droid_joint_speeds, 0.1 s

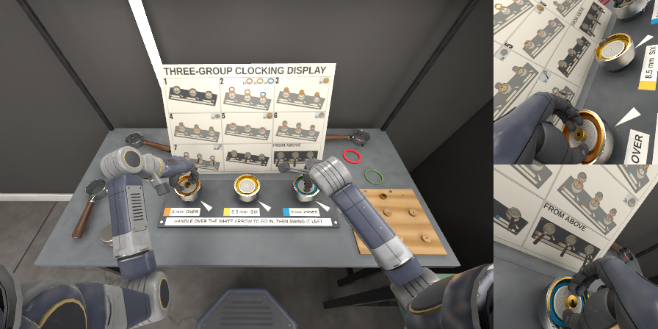R joints 61 31 -86 108 5 -84 48, 473 -200 67, -1 -1 -100, 96 -27 -1, 27, tips 15 25 124, 24 67 125, 6 68 125, -10 41 61, -22 40 55. L joints 10 16 4 98 29 -92 -50, 472 201 66, -1 0 -100, -74 67 1, 27, tips 15 -27 124, 24 -69 125, 6 -68 125, -10 -40 61, -22 -40 55. Torso joints 664. Base. Head 0 53. Camera 106 0 659, 60 0 -80, 0 -100 0

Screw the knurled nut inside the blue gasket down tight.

[0.49, 0.65, -0.23, -0.18, 1.73, 1.01, -1.93, 0.73, 0.000, 0.000, 0.000, 0.000, 0.000, 0.000, 0.000, 0.000, 0.000, 0.001, 0.000, 0.013, 0.000, 0.000, 0.000, -0.38, -0.40, -0.10, 0.47, -1.05, 0.64, 1.89, 0.73, 0.000, 0.000, 0.000, 0.000, 0.000, 0.000, 0.000, 0.000, 0.000, 0.000, 0.000, 0.000, 0.000, 0.000, 0.000, 0.001, 0.000, 0.000, 0.00, 0.00, 0.00]
